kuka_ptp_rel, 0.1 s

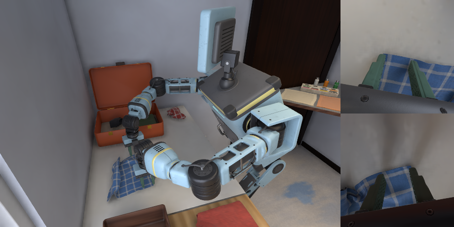R joints 121 24 -108 79 94 -73 -48, 588 -138 24, 2 0 -100, -98 -22 -2, 40. L joints 113 24 -95 86 83 -81 -19, 551 100 23, 2 0 -100, 99 12 2, 40. Torso joints 370. Base. Camera 583 745 773, -20 -84 -50, -97 26 -3

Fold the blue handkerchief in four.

L: PTP_REL {A1 -0.08, A2 -0.03, A3 -0.02, A4 -0.11, A5 -0.05, A6 0.07, A7 -0.07}
